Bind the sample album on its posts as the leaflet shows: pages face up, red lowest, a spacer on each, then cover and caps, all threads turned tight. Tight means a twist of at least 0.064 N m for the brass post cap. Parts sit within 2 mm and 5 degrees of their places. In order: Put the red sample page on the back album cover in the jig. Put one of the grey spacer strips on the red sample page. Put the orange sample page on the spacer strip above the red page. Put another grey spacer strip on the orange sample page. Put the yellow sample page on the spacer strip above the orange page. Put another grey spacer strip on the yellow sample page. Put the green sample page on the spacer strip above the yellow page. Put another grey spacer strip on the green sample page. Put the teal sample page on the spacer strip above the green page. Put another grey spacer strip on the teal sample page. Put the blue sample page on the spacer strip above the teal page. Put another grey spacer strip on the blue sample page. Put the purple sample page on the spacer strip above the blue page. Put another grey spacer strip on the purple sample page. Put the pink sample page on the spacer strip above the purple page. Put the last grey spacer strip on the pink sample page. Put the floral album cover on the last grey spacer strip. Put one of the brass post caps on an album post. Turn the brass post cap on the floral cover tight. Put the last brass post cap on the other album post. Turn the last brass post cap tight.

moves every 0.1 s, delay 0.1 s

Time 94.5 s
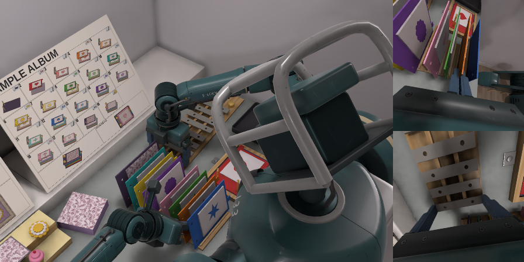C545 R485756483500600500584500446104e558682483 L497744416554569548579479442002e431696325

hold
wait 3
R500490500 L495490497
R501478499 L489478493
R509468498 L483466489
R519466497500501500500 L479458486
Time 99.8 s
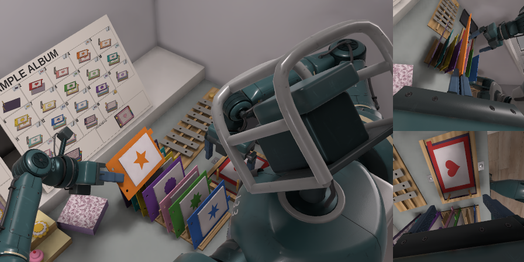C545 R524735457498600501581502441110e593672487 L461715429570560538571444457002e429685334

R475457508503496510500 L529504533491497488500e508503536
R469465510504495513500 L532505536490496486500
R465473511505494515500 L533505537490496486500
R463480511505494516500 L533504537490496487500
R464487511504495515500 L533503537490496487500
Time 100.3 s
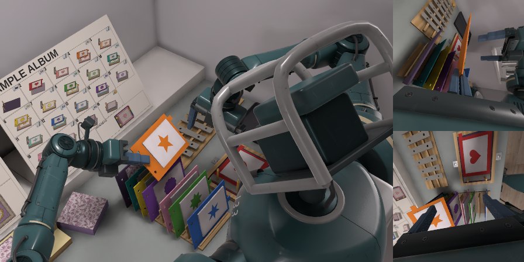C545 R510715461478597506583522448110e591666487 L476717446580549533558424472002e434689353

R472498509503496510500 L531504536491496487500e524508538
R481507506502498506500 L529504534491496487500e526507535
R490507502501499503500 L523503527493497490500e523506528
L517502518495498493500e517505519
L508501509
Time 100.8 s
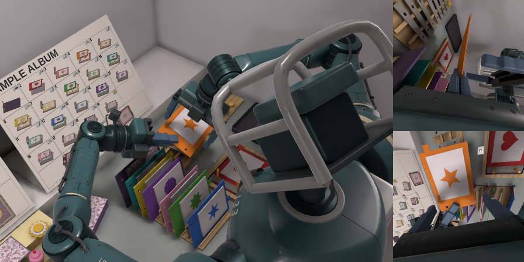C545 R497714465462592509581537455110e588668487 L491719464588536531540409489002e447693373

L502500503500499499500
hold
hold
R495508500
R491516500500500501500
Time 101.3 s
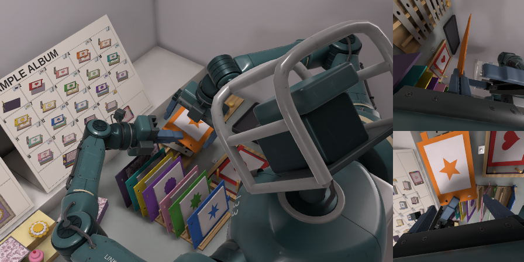C545 R497714465462592509581538455110e587668487 L493719466589533531538408492002e449694375

R490519500
R493516501 L500500500
R496509501
hold
hold
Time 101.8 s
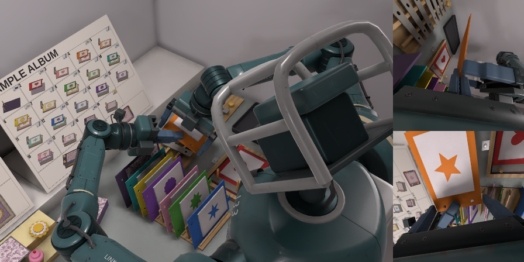C545 R493721466461592509581538455110e585671488 L493719466589534531538408492002e449694375

R500500500500500500486
hold
hold
hold
L500500500500500500512
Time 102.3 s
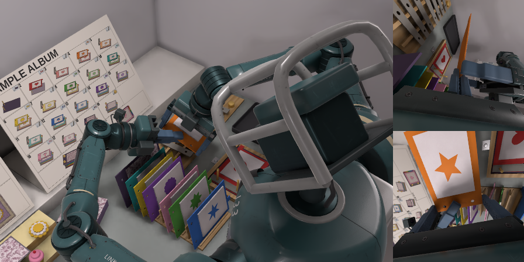C545 R493721466461592509581538455104e585671488 L493719466589534531538408492002e449694375

hold
hold
hold
L498499499
L490496497
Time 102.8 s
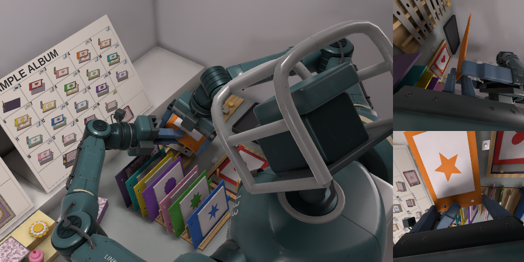C545 R493721465461592509581538455104e585671488 L493719466589534531538408492014e449694375

L480493493
L468490488501500502500
R501500499 L460489483503501504500
R508502498499501497500e502495500 L458493480506503508500e484487483
R517505496498502494500 L460498478509504512500e483487481
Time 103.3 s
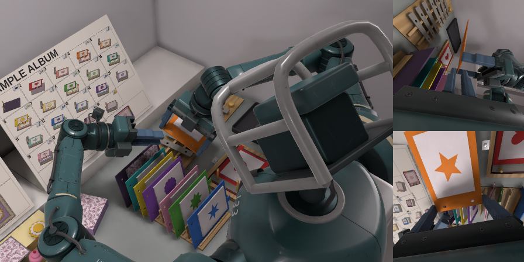C545 R494722465463592509581537454104e585670488 L476715459587538532543411487014e443690369

R528512493497504490500 L462500478510504514500e484489479
R537521490496505486500 L462500479510504514500e486490478
R541525489496505485500 L462500479510504514500
R541526489496505485500 L462500479510504514500
R540527489495505485500 L462500479510504514500
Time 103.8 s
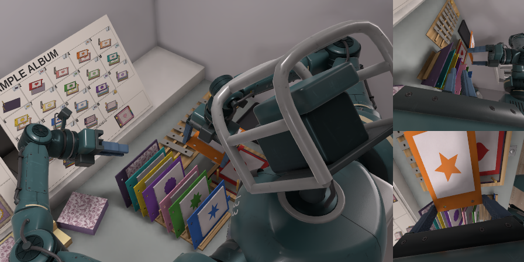C545 R511730461483598505583517447104e589671487 L458715449579551534561427469014e436686360

R535526490496505487500 L464500480510503514500
R525523493497504491500 L471500484508502511500
R514518496498502495500 L480499489505502507500
R506510499 L490500495
R501503500500500499500 L497500499501501501500
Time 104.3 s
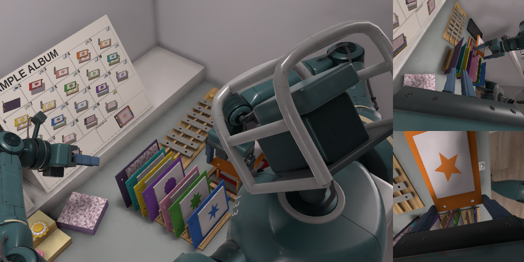C545 R525742457500600500581500441104e593676487 L442715440570561539572445457014e432683350

hold
L501500500500500500500
hold
R500501500
R499504499501500500500
R498508499
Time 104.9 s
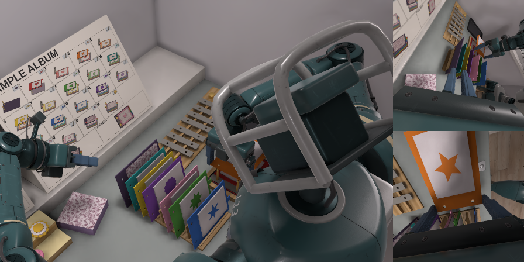C545 R525742457500600500581500441104e593676487 L443715440570561539572446456014e432683350

R499508499
R500508500
R500508500
R500508500
hold
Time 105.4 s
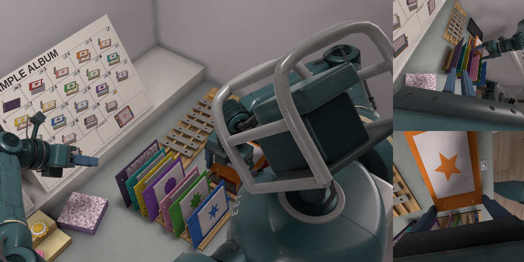C545 R524747456500600501581500441104e591677487 L443715440570561539572446456014e432683350

hold
R500500500
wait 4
R500507500
R500515500
R500517500
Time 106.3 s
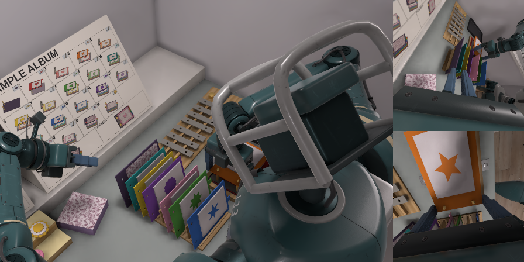C545 R524749456500600501581500441104e591678487 L443715440570561539572446456014e432683350

R499515500500500501510
R500509500
hold
R500500500
R500498500
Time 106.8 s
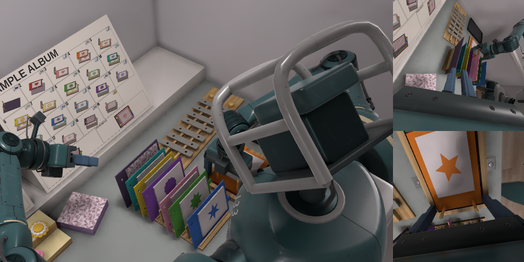C545 R524755456500600501581501441110e591681486 L443715440570561539572446456014e432683350

R500488500
R499477501e500487501
R496466505 L500500500e499496500
R492463511
R482476523500499500500
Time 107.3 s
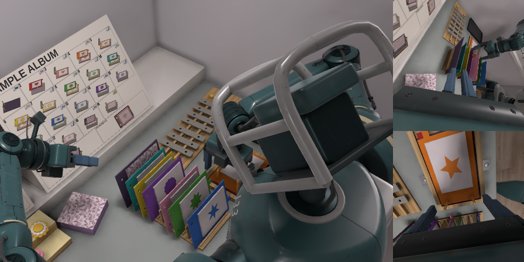C545 R523744458499600501581501441110e591675487 L443715440570561539572446456014e431682350

R471492535
R466500541500498499500
R466501541 L500501499500500501500
R465502540500498500500 L505504495502501503500
R463503537500498501500 L510508489504501506500
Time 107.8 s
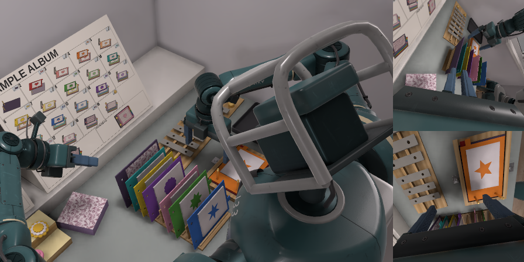C545 R508740477501600500582499443110e579675488 L443715440569561539572447456014e431683348

R460507532500497501500e464500497 L515513482507502509500
R461512526500497501500e461503494 L519517477509503512500e493505461
R472516517501498500500 L522520476510504513500
R486518508 L525521480509504512500
R496514502501499501500 L527526489507503509500
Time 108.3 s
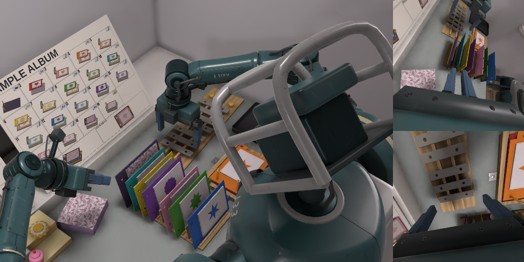C545 R490746490501600499584499446110e563677485 L453723430558568545578469446014e428686330

L525526499505502507500
R500501501 L520522505503501504500
L514516507
L507509505
hold
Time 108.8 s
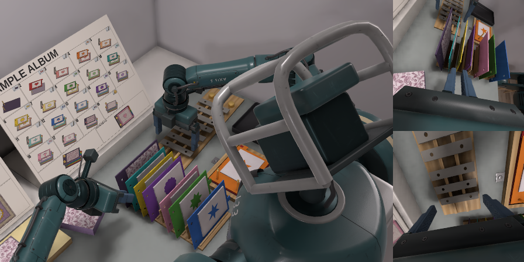C545 R490748491500600500585500447110e564678485 L463735430554569548579479442014e429691330

hold
hold
hold
L504505504
R500501500 L508511508
R501509500 L511515510500501500500
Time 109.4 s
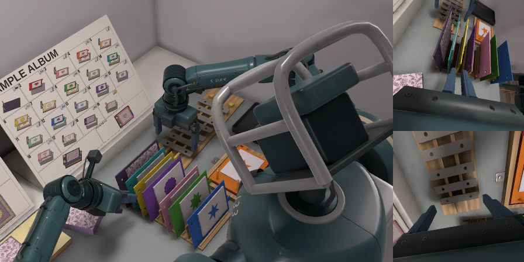C545 R490748491500600500585500447110e564678485 L465736431554569548579479442014e430691330

R501517500 L512515511
R500519499 L511514510
R500516500 L508511507
R500509500 L504506504e501500506
R500504500
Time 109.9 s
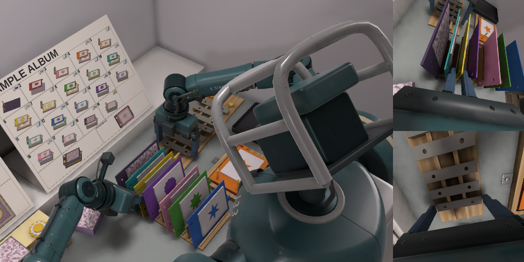C545 R490756491500600500585500447110e563681485 L470743436554569548578479442014e431695336

hold
hold
R500499500500500500486 L500500500500500500486
hold
hold
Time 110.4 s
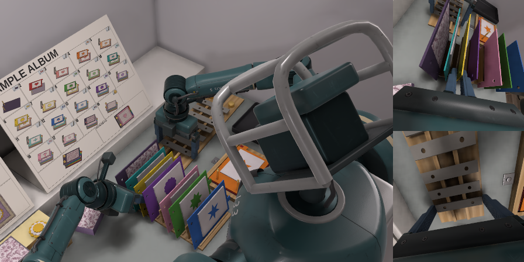C545 R490756491500600500585500447105e563682485 L470743436554569548578479442002e431695337

hold
hold
hold
hold
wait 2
R500490500 L495490496
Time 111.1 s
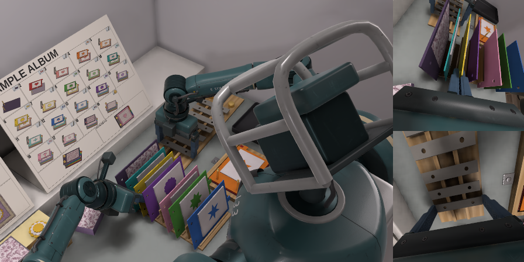C545 R490756491500600500585500447104e563682485 L470743436554569548578479442002e431695337

R502479499 L489479493
R508468496500501500500 L484467489
R517465491 L480459487
R528473483500502499500 L478455486e493476484
R536485476500503499500 L477455486
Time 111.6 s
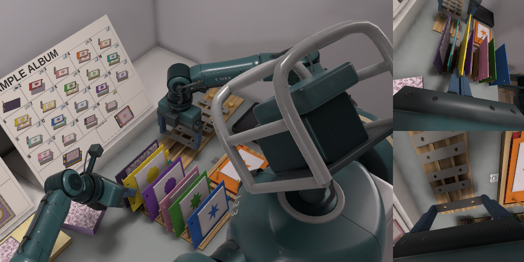C545 R494744489499600500584501446104e568676486 L463731432554569548579479442002e429689331

R537493470 L476457489498499498500
R535496465499502499500 L475463495496499495500
R534497462499502499500 L477480508494498491500
R532498462 L480498520491497488500
R530501463499502499500e519497499 L483508525489496486500
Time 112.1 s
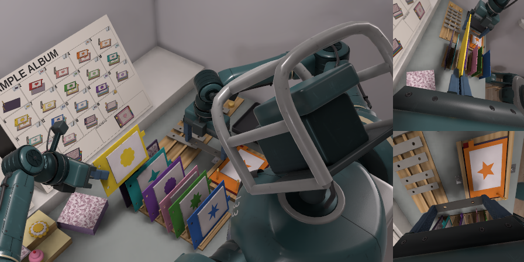C545 R512739472500600501582500443104e585674488 L450711429558568545578471444002e427681330

R528504465 L484509525490496486500
R521508474 L487508519492497490500
R513511484 L491505514495497493500
R505508493 L496502507497498497500
L498501502499499499500
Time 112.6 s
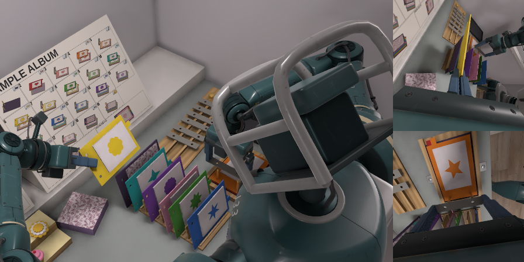C545 R524741457501600500581500441104e592675487 L443714440569561539572447455002e431683349

R500500499
hold
R500501500
R500505501
R500509501
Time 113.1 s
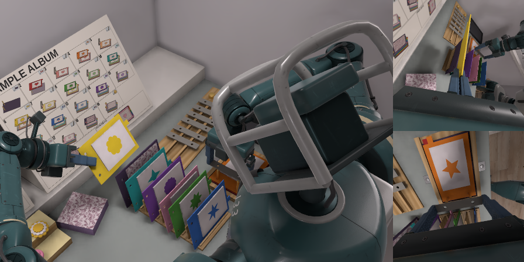C545 R525742457501600500581499441104e592675487 L443715440570561539572446456002e432683350

R500509500500500501500
R500507500
R500507500
R500508500
R500505500
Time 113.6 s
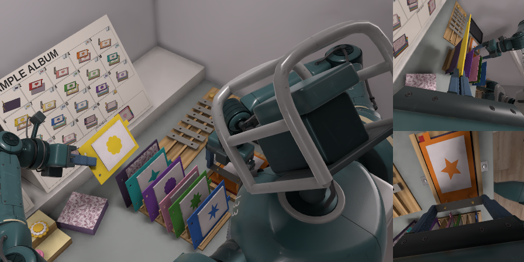C545 R525747457500600500581500441104e592677487 L442715440569561539572446456002e432683350

R500502500
hold
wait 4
R500507500
R499515500
R500518501
